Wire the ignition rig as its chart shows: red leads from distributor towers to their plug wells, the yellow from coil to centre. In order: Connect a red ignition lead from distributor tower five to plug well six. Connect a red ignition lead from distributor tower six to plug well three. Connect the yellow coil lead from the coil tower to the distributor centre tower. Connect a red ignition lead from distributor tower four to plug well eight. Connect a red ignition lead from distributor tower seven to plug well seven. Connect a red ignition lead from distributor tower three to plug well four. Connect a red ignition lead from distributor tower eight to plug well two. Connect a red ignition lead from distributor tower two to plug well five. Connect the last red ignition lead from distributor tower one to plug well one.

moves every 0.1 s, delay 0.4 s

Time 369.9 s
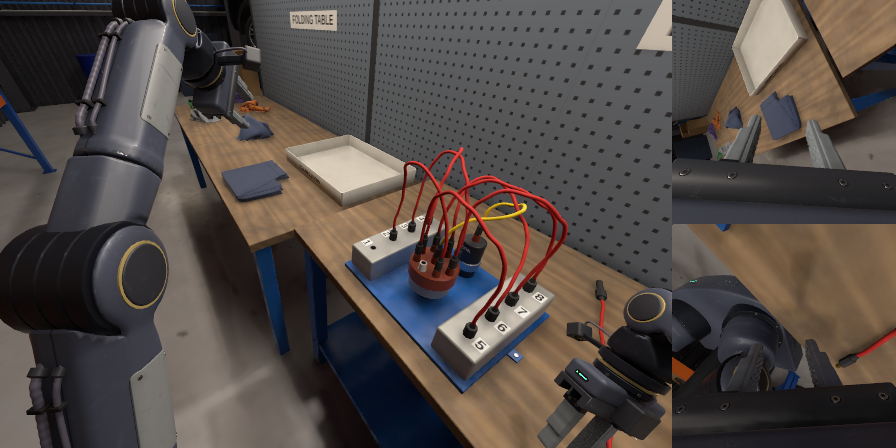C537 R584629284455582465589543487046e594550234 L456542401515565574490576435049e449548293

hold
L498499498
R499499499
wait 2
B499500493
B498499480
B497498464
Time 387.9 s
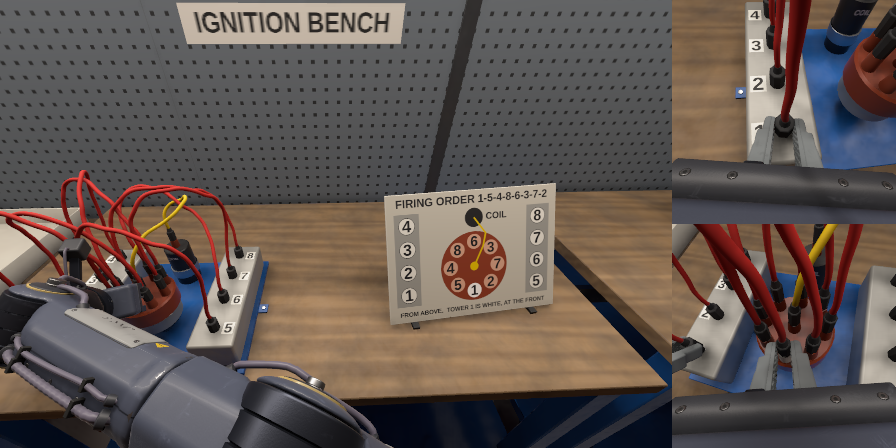C536 R404609333470569566592503538014e494563265 L367622328509570571599500488019e406558226

R501514498 L501508499
hold
R501513498 L501507499
R501510498 L501505499
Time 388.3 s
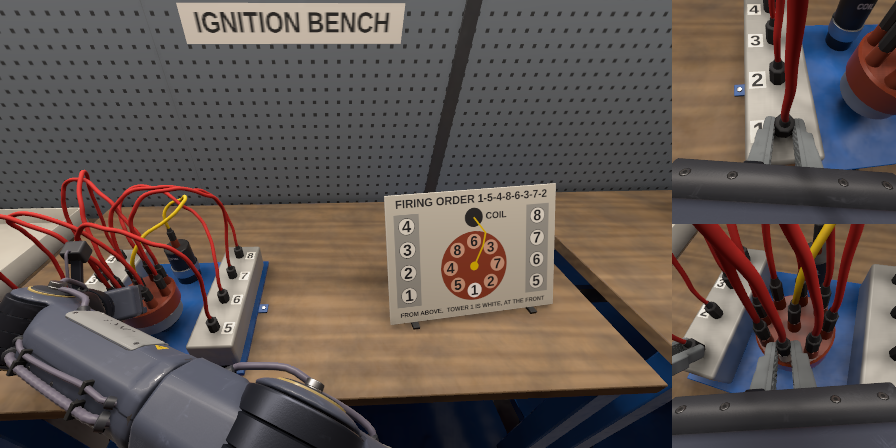C536 R404610333470569566592503538014e494564264 L367624328509570571599500488019e404558226

R501508498 L501504499
R501505498 L501502499
R501503498 L501501499
R501500498 L501499499
R501498498 L501498499
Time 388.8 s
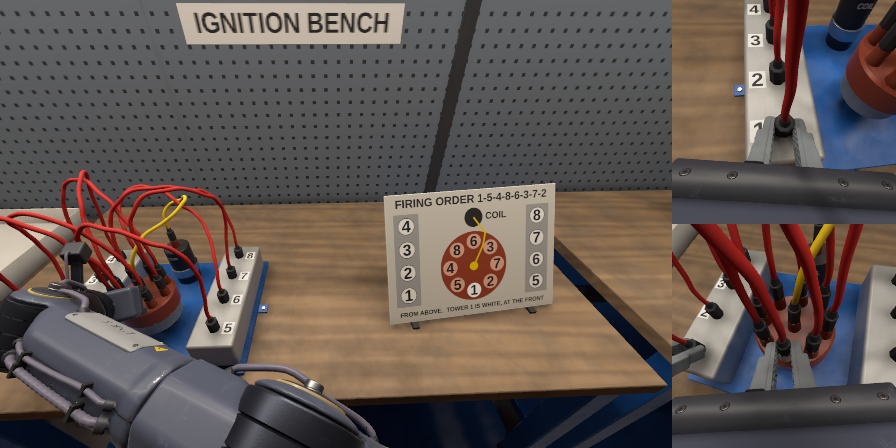C536 R404610333470568566592503538014e494564264 L367624328509570571599500488019e404559225

R501497498 L501497499
hold
hold
hold
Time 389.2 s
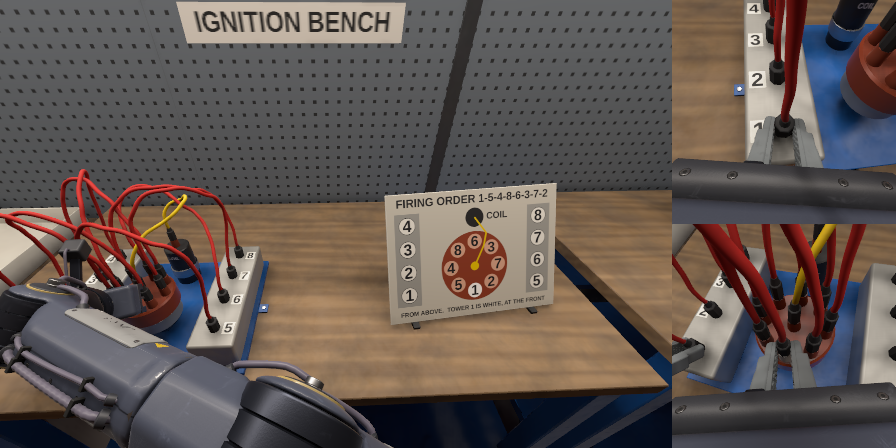C537 R405609333471570565592503538014e494564265 L367624327509571570599500488019e405558225

R502499499500500500500 L501498499
hold
hold
hold
R501499498500500500510 L501498498500500500510
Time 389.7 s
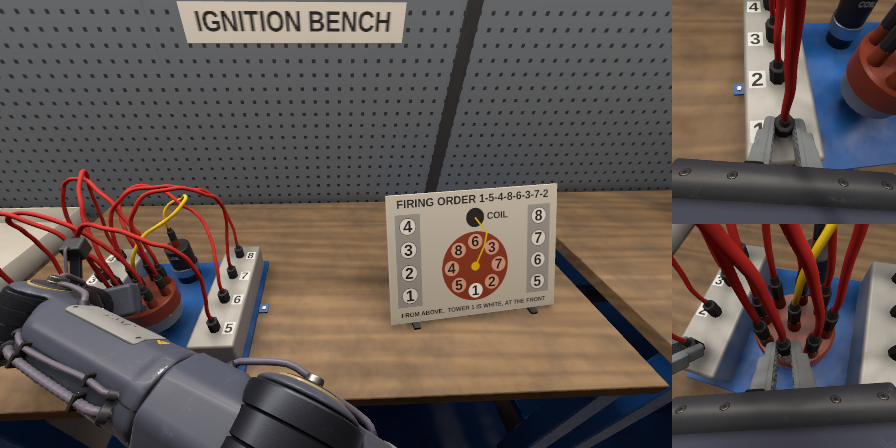C537 R405609333472571564592503538014e495564265 L368624327509571569599499488019e406558226

R501499499500500500509 L501498498500500500509
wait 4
R502498498 L501499499
R503493495 L501493496501500500500
R505486491 L500486491
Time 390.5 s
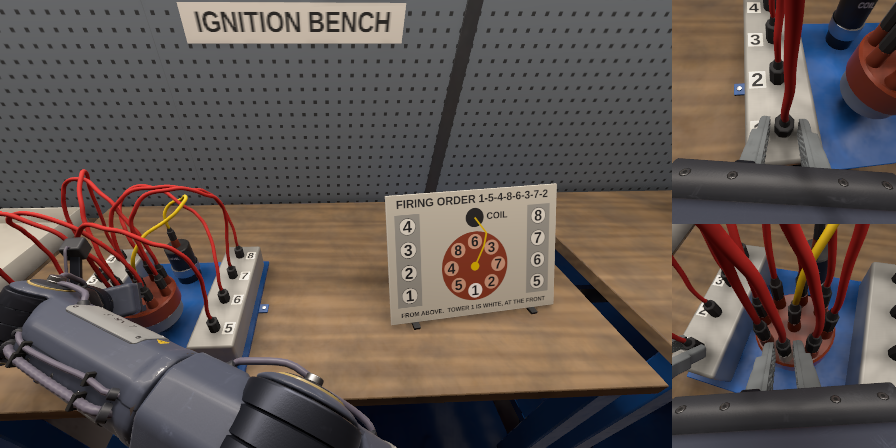C537 R405609333471571564592503538023e494564265 L368624327509571569599499488029e406557226

R507478485 L499478485
R509472481 L499471481
R510469479 L498468478
R510468479 L498468477
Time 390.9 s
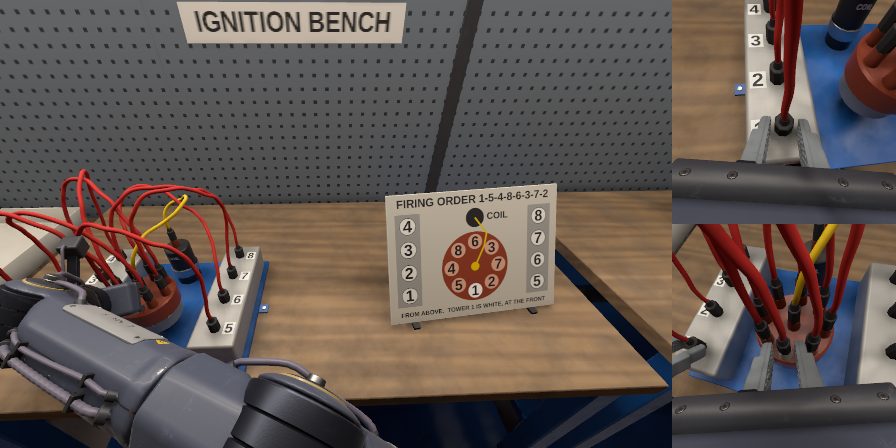C537 R405608332472571564592503538023e495563265 L368622326509571570599499488028e406557225

R511467479 L498468478
R515468480500499501500 L499470480
R523473482499498501500 L499477484
R533478485498497501500 L500484488
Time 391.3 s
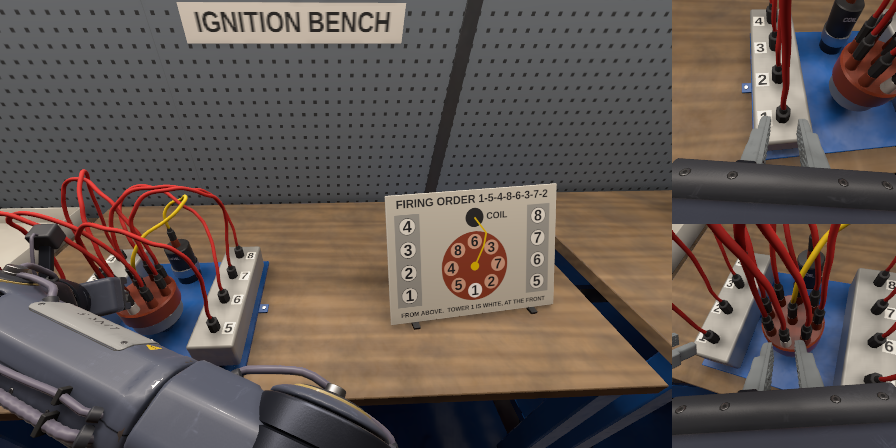C537 R409596324471571564592503538023e499559261 L366611318509571570599500488028e412556220

R543485488498497501500 L501492494
R551489491498497501500 L501497496
R555493493 L501500498
R552495494499498500500 L501501497
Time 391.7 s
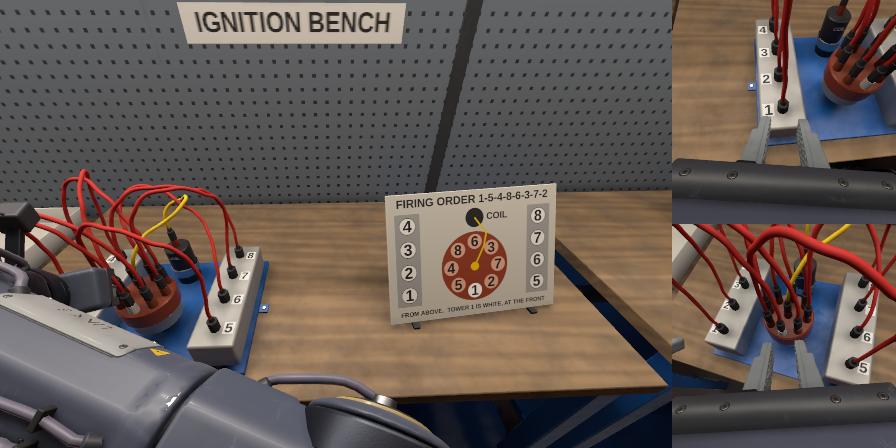C536 R416584317469571563592504540023e507552257 L365600311509571570599499488028e416556216

R541500495498498500500 L502502496
R525505497 L502503493
R502511499501502499500 L501505491
R485516500503505498500 L501505490
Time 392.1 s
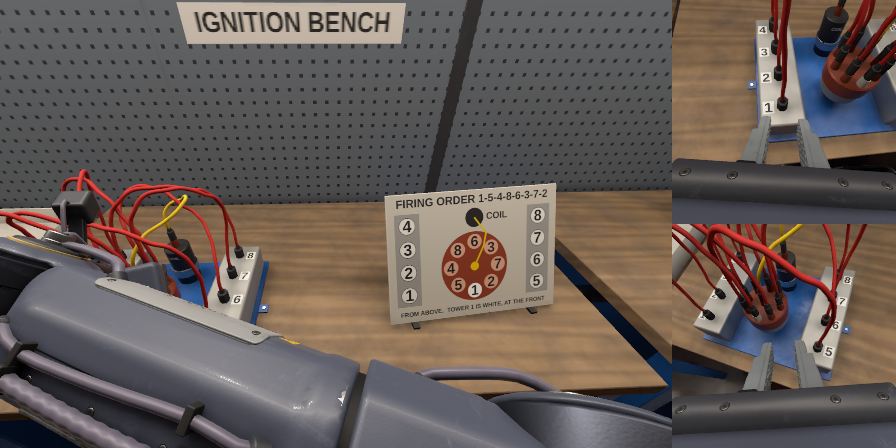C536 R437580313466572561590506543023e528542253 L365599309509571570599499488028e417556215

R482515499503506498500 L501504492499500500500
R489510499503505499500 L502502495
R496504500
hold
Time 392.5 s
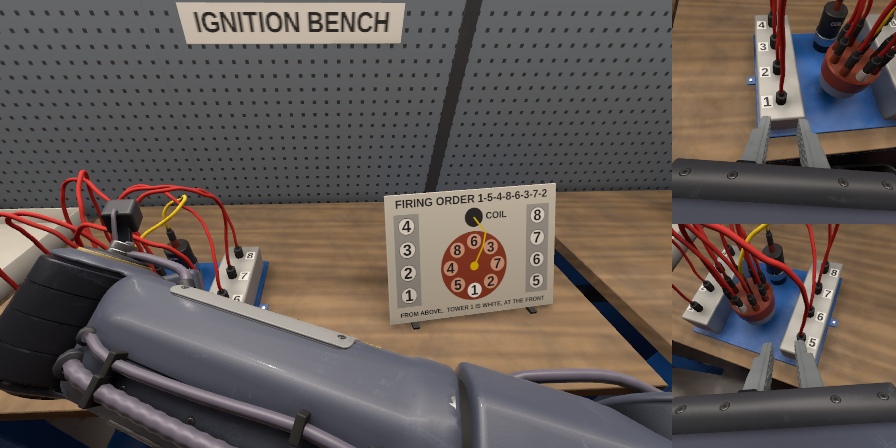C537 R443583312466572561590506543023e538539252 L365600306509571570599499488028e417557212

R501500500500500500500
hold
hold
hold
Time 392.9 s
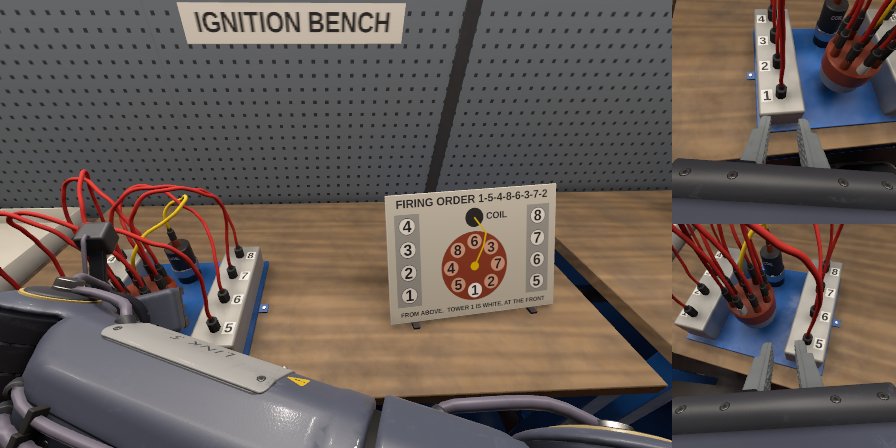C536 R439587312471571565592503538023e530541250 L366601305509571569599499488028e418557211

R501500501
hold
hold
hold
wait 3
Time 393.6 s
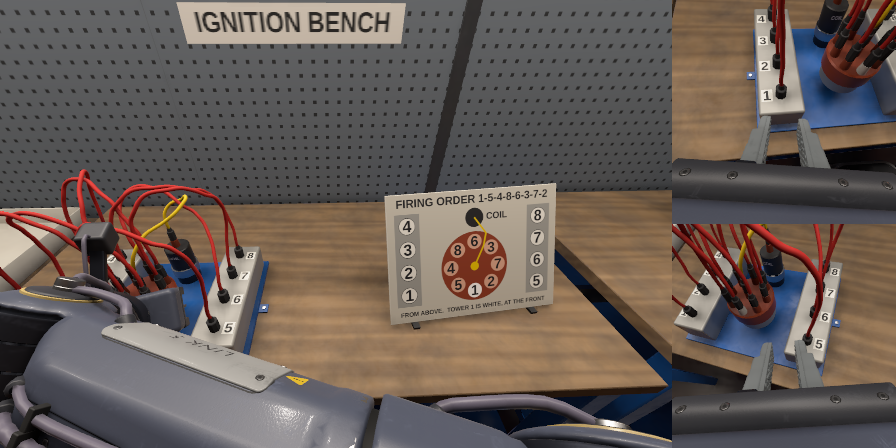C536 R439587312471571565592503538023e530541250 L366601305509571569599499488028e418557211

hold
hold
hold
hold
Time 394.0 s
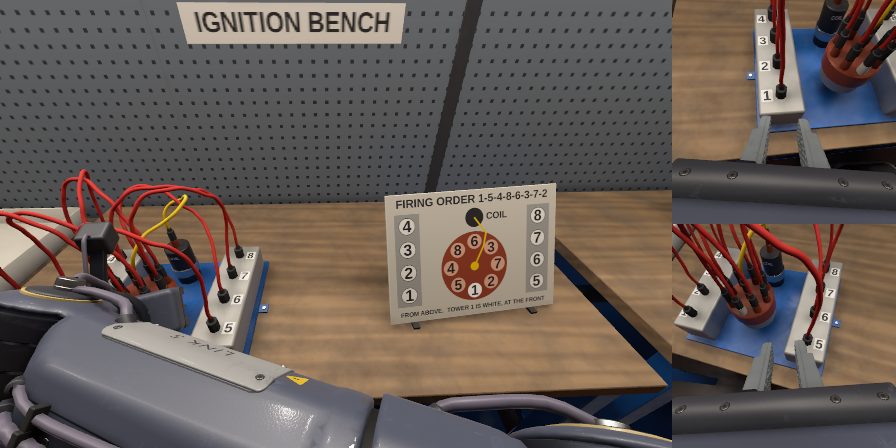C536 R439587312471571565592503538023e530541250 L366601305509571569599499488028e418557211

hold
hold
hold
hold
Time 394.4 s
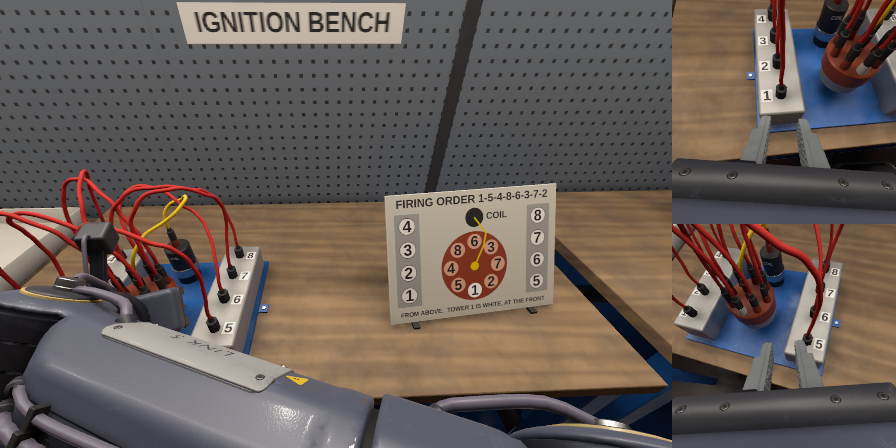C536 R439587312471571565592503538023e530541250 L366601305509571569599499488028e418557211

done
